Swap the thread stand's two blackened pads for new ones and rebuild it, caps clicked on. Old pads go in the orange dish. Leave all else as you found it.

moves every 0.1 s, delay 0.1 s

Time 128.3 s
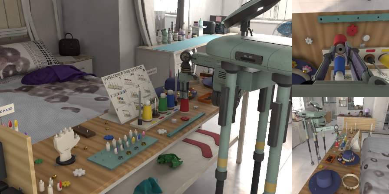C518 R560658740500600500438500422027e640611702

R474448492500499500500
R470450490
R464456488500499500500
R458463486
R452477485500499500500
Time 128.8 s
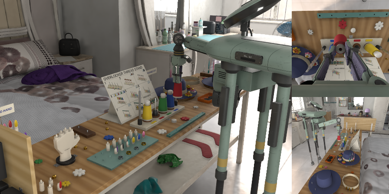C518 R544630734500600500439500420027e623595705

R448488483
R446499482
R448505482501499501500
R462512488
R477514493
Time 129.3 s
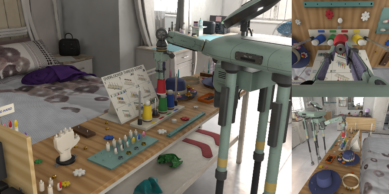C518 R518627725501600500441501420027e601592709

R490510497
hold
hold
hold
R501509501
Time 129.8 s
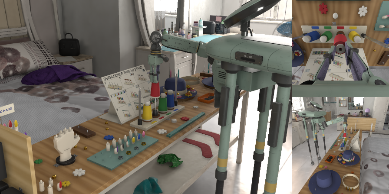C518 R514630724500600501441500420027e600593710

R501519501
R501532501
R501540500
R500541500
R500534500
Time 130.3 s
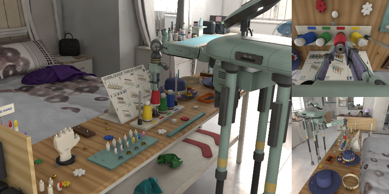C518 R514644724500600501441500420027e602599711

R500526500
R500519500
R500517500
R500516500
R500512500
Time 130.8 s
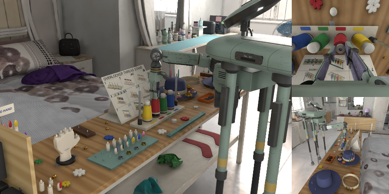C518 R514656724500600501441500420027e603605713

R501508500
hold
R500501500
hold
hold
R500500500500500500510
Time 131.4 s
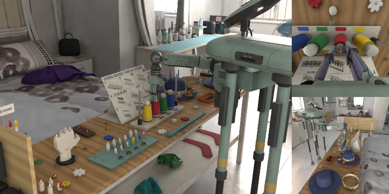C518 R514659724500600500441500420027e603607713

hold
hold
hold
hold
R500496499
R501491499
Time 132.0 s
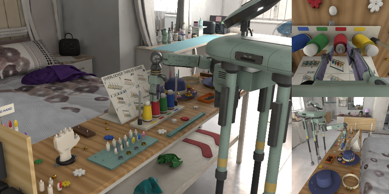C518 R514659724500600500441500420037e603607713

R504481497
R510474494
R521479487
R532492482499500500509
R538509482
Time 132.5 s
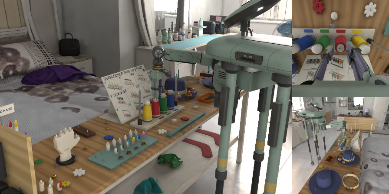C518 R520650720500600501441500420037e611603711

R536523487e538508492
R531538492500500499500e532515494
R526547495
R521551495
R518549495
